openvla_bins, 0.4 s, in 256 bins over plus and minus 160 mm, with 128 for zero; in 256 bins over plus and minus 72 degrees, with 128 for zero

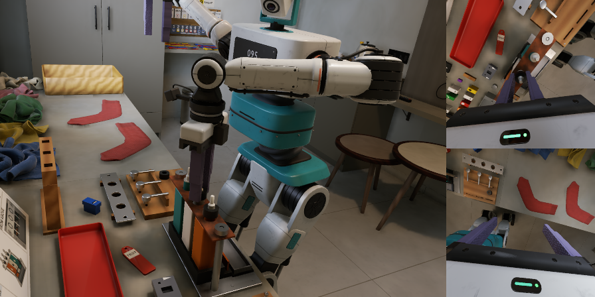R -217 -371 1213, -10 91 40, -54 -39 75, 128. L -51 91 799, -10 91 40, 37 -34 86, 30. Base. Camera 1362, 10 -91 -40

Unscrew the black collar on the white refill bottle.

128 128 128 128 128 128 255 128 128 128 128 128 128 82 128 128 128
